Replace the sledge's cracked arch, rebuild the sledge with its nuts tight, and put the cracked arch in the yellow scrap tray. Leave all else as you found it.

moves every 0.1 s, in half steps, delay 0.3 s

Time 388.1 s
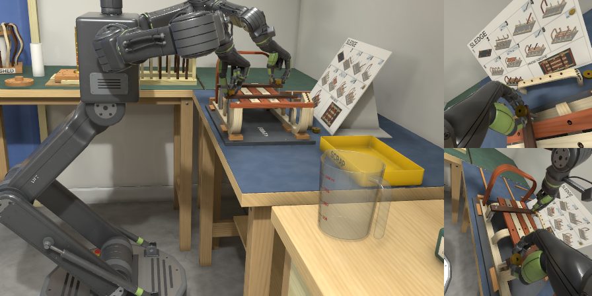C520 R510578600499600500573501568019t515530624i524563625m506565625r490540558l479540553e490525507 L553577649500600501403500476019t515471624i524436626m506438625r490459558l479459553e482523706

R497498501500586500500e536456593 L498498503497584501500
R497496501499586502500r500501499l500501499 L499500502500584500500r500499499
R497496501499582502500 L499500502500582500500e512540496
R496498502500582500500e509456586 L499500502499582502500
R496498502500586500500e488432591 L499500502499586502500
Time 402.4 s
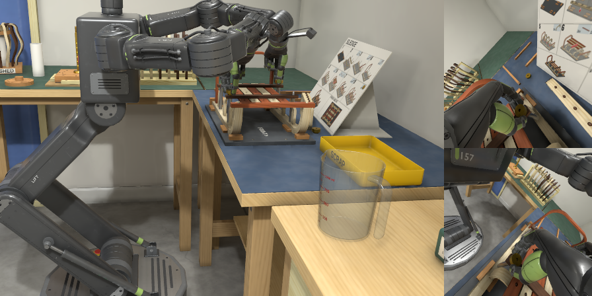C520 R511578600499600500475500597020t515530624i524564625m507566625r490540564l479540557e493537507 L553577649500600501475500403020t516469624i524433625m506436625r490459563l479461557e491524679

R497496501500582500500r500500497l500500498 L497498501500582500500t500487496m500506498r500500497l500500498
R499496502500582500500e504466512 L499498502499582502500e470502569
R498496503500584500500r500501497l500500498e514454529 L497498501499582502500r500499497l500499498
R498496503500584500500 L496498502498582499500
R498496503500586500500 L496498502498584499500e474522555
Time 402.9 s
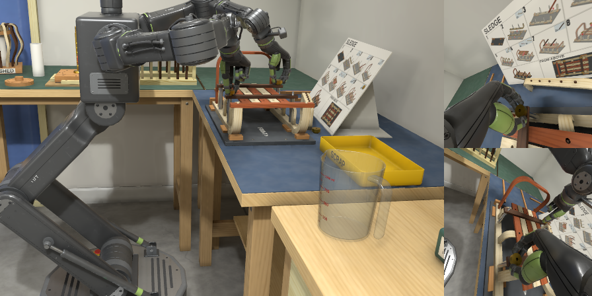C520 R511578600499600500551500586020t515530624i524563625m506565625r490540560l479541554e488529503 L553577649500600501413500450019t515470624i524435625m506437625r490460559l479460554e484522700

R498496503500586500500r500501499l500501499 L499498502500584500500r499499499l500499499
R496496502500584500500e537456584 L499498502499582502500e485526533
R496496502499582502500 L499498502497582501500
R499496502499582502500r500501499 L497498501498582499500
R499496502499582502500e524470589 L497498501500582500500e511536495
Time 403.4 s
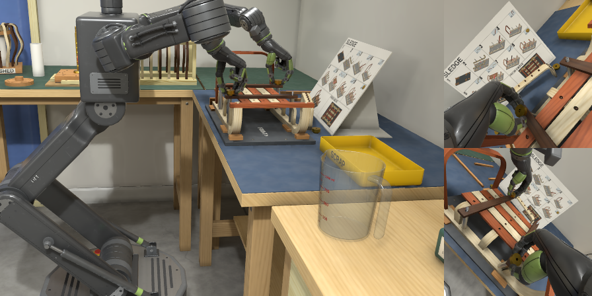C520 R511578600500600501597500524020t515530624i524563625m506565625r490541557l478541552e497518520 L553577649499600501403499526019t515470624i524435625m506437625r490458556l478459551e478527713

R496498502499584502500e504444593 L499498502501584498500
R496498502499590502500e487428593 L499498502501588498500
R497496501497594501500e478432589 L497498501500594500500
R497496501499588502500e476446578 L496498499500588500500
R497496501500574500500 L496498499500576500500
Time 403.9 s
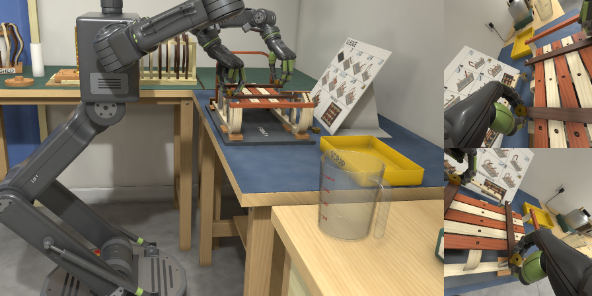C520 R511578601499600501590501457019t515530624i524563625m506565625r490542556l478542551e501509539 L554577649499600500442499581019t515470624i524435625m506437625r490458556l478458551e480535713

R497496501500564500500 L498498499501566498500
R497498501500560500500 L498500499501560498500
R497498501500540500500 L497498501501540498500
R497496501502516501500 L496498499503516499500
hold
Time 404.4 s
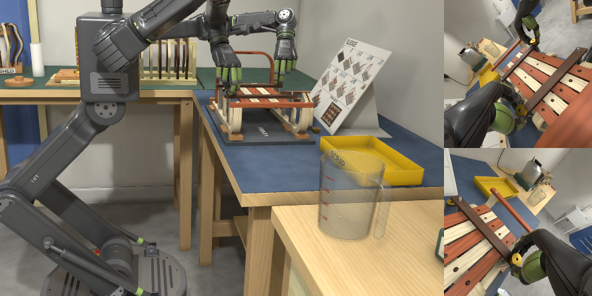C520 R511578601500600500530500405020t515530624i524563625m506565625r490542556l478542551e498499557 L554578649499600500520501598019t515470624i524435625m506437625r490458556l478458551e492539689

hold
R497496501500498500500t501510498i499495499m500494498 L496498502t500488497i499506498m500504498r500499499
R499496502500492500500t500504499i499498499m500497499 L496498502500494500500t500495499i500503499m500502499
R497496501500470500500t500499500i500501500m500501500e493492495 L496498502500470500500t500501500i500499500m500499500r500501500
R497496501500448500500t500497500i500503500m500503500 L496498502500446500500t500503500i500497500m500498500r500501500
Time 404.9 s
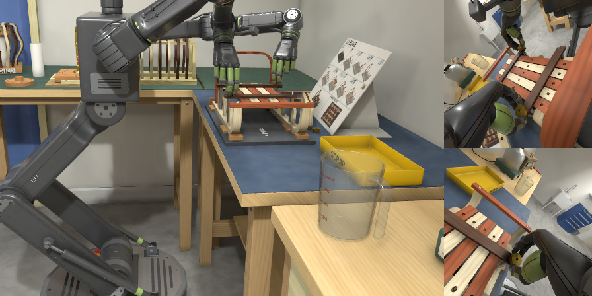C520 R511578600499600500518500402020t515530624i524563625m506565625r490542556l478542551e498499557 L553578649499600500532500595019t515470624i524435625m506437625r490458556l478458551e493538685

R494496501498436499500t499496500i500504500m500505500 L494498501500436500500t501504500i500495500m500496500e464502587
R496498499500428500500 L496498499498428499500t501506500i500494500m500493500r500501502l500501503
R499500497500418500500m500502500 L498496499498416499500t500504500i500497500m500493499r500501506e454478578
R499500497501410498500 L498498499500410500500m500497500r500501505l501503504
R498498496501412498500t500499500i500502500r500499502l500499501 L497496498500412500500l501501504e464454541
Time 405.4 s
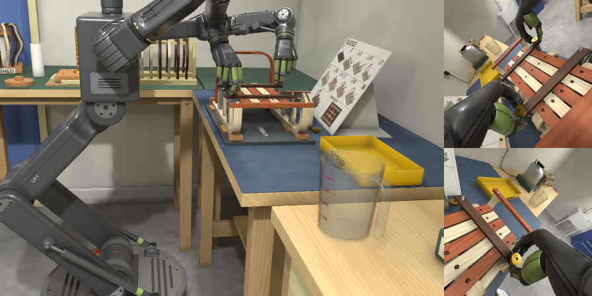C520 R510578601499600500556500417028t515526624i524568625m506569625r490542556l478542551e496497552 L553578650499600501492499600028t515475624i524431625m506433626r490459556l478459551e486539704

R497498498500418500500r500499504l501497503e487514420 L497496498498416499500r500500502l501501504
R497498498500422500500t500498500l501498505 L497496498498418499500m500501500r500500502l500500503
R498498496500422500500m501500500r500499506 L498498496500420500500t500499500r500500502
R499498497500420500500l500500502e479540408 L499498497500420500500r500500502l500500501
R499500497500422500500r500499505l500500502e470534416 L499498497500420500500r500500502e514474473
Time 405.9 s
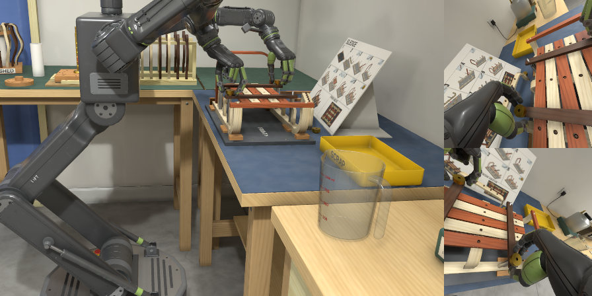C520 R510578601499600500598500482031t515524624i524570625m506570625r490541559l479539554e493501532 L553578650499600500423499563034t515478624i524429625m506429625r490460563l479461558e477527714

R499498497500420500500r500500502 L498496499500418500500r500500502e523498467
R498498499500420500500r500500502l500500502 L498498499500418500500
R498500499500420500500l500500502e477540445 L498498499500418500500
R498498499500422500500 L498498499500420500500
R500496500501424498500 L498496499500424500500
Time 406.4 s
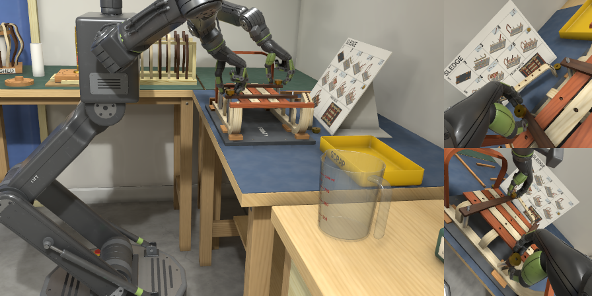C520 R511577600499600499584501554032t515523624i524570625m507570625r490540565l479539558e486512510 L553577649500600500400500493033t515477624i524429625m506429625r490460566l479461559e481520706

R499498502501424498500e512562482 L497498501500426500500e524494429
R499498502500422500500e528580495 L499498502500424500500
R500500500500418500500e538586509 L500496500500418500500
R499500502500412500500e547584527 L498498499500414500500
R499500502500408500500 L499498502500412500500
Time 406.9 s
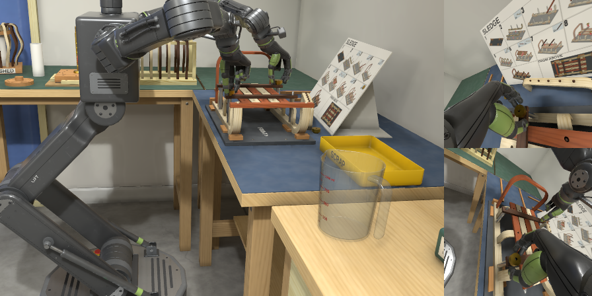C520 R511578600499600500528500596032t515523624i524570625m507570625r490540566l478539559e487526503 L553577649500600500430500428033t515477624i524429625m506429625r490460566l479461559e488518688

R498498503500408500500 L499498502500410500500e523554417
R497496505501426498500 L496498502500428500500
R496498502501464498500 L495500504502466501500
hold
L494498501501500498500
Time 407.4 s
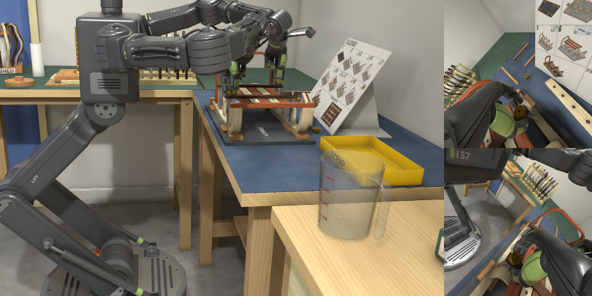C520 R511578600499600500448499586032t515523624i524570625m507570625r490540566l478539559e498539514 L554577648500600500505500400033t515477624i524429625m506429625r490460566l479461559e493527667

L496498502
hold
Rt500511500i500489500m500488500 Lt500489500i500512500m500512500
R498498503 L496498502500502500500
R496498502500502500500t500510500i500490500m500493500 L495498504t500489500i500511500m500508500
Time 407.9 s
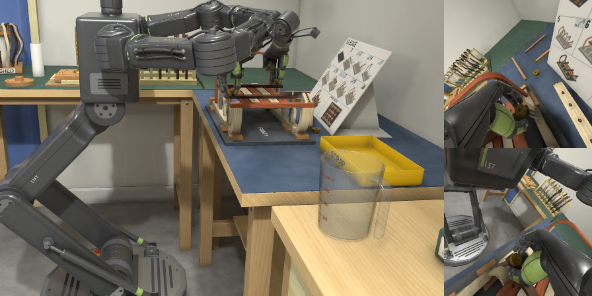C520 R511578600499600500441499580032t515523624i524570625m507570625r490540566l478539559e499539514 L553577649500600501514501401033t515477624i524429625m506429625r490460566l479461559e493528666

Rt501502499i499499499m499499498r500500499 L496500502499502502500t500497498i499499499m500501498
R497500501500524500500t501508497i498498498m499497497r500500497l501500498 L497500501499524502500t501491496i498500498m499502497r500500497l500499498
R497500501498562499500t502513495i498495497m499494496 L497500501500560500500t501486495i498503498m499505497l501500497
R497498501498586499500t502513496i499494498m500494498r500500497l501500497 L496498502498586499500t500488496i499505498r500500497l501499497
R496496502500590500500i499492498m500493498r500500497e458474455 L495496504498590499500t499488497i499508498m500507498r500500497l501499498
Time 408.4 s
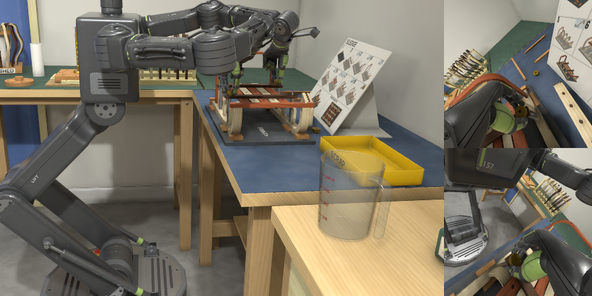C520 R511578600499600501442499581021t514528625i525564626m507564626r490540566l478539559e499539514 L553577649500600501512501401021t515472625i525437626m507436626r490460566l479461559e493528666

R496496502500586500500l500500498 L496498502500586500500r500500497l500500498
R497498501500584500500t502512497r500500497l500500498 L498498503500584500500r500500497l500500498e476488573
R497498501500584500500 L498498503498584499500i499506499r500500497l500500498
R496498502500582500500r499500497l500501498 L496498502498580499500
R498498503500582500500e510462521 L497498501499580502500t499487496r500499498l500499498e472510566
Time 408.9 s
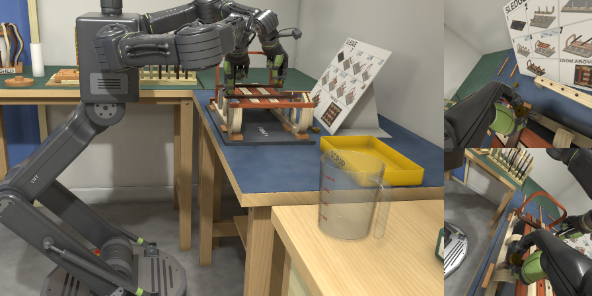C520 R511578600499600499517501599020t514529624i524564625m506564625r491540561l479539555e488533503 L553577649500600501438500422020t516471624i523436625m506436625r490460561l479460555e488522690

R498498503500584500500r500501498l500501498 L499498502499584502500
R496498502500586500500e531456553 L498498503500584500500e472518558
R496498502500586500500 L498498503498584499500t499487496i500506498r500499499l500499499e474516548
R498498503500584500500r499501499l500501499 L498498503497582501500
R498498503499584502500 L499498502499582502500
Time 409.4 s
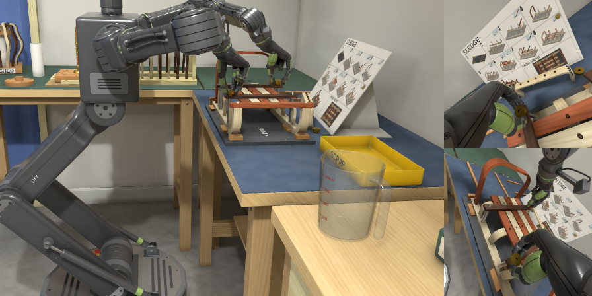C520 R511578600499600500581501559020t514529624i524564625m506563625r490540558l478540552e492523510 L553577649499600500401500489020t516471624i523436626m506436625r490459558l478459552e480524708

R498498503499584502500e533462593 L501498503500582500500r499499499
R498498503497582501500r500502499 L499498502500580500500e506536502
R496498502497582501500e514458590 L498498503500582500500
R496498502499586502500e494438590 L499498502500586500500e528534470
R496498502499592502500e481430591 L497498501500592500500
